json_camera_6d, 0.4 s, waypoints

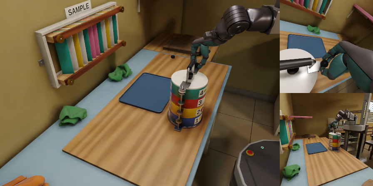R 227 -119 871, -9 84 53, -40 -52 75, 21, tips 13 28 122, 24 64 123, 6 63 121, -8 29 70, -17 31 60. Base. Camera 640, -2 -81 -58
{"arm": {"position": [0.227, -0.119, 0.871], "rotation": [-0.911, 0.141, -0.387, -0.401, -0.520, 0.754], "gripper": 0.021, "thumb": [0.013, 0.028, 0.122], "index": [0.024, 0.064, 0.123], "middle": [0.006, 0.063, 0.121], "ring": [-0.008, 0.029, 0.070], "little": [-0.017, 0.031, 0.060]}, "base": [0.000, 0.000, 0.000]}

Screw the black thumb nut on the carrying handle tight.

{"arm": {"position": [0.227, -0.119, 0.870], "rotation": [-0.212, 0.455, -0.865, -0.977, -0.098, 0.188], "gripper": 0.026, "thumb": [0.013, 0.026, 0.121], "index": [0.024, 0.069, 0.123], "middle": [0.006, 0.066, 0.121], "ring": [-0.008, 0.029, 0.072], "little": [-0.017, 0.031, 0.062]}, "base": [0.000, 0.000, 0.000]}
